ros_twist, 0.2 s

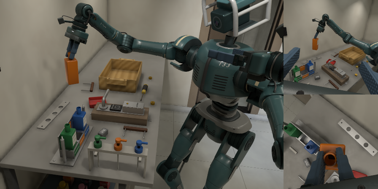R 568 -446 369, 42 5 -91, 13 -99 0, 21. L 398 225 554, 5 -100 -7, -99 -4 -14, 110. Base. Camera 961 572 748, -56 -68 -47, -79 61 6

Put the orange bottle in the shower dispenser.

right_twist: {linear: {x: 0.069, y: 0.196, z: -0.002}, angular: {x: 0.03, y: -0.02, z: -0.71}}
right_gripper: {position: 0.001}
left_twist: {linear: {x: 0.000, y: 0.000, z: 0.000}, angular: {x: 0.00, y: 0.00, z: 0.00}}
left_gripper: {position: 0.110}
cmd_vel: {linear: {x: 0.000, y: 0.000}, angular: {z: 0.00}}
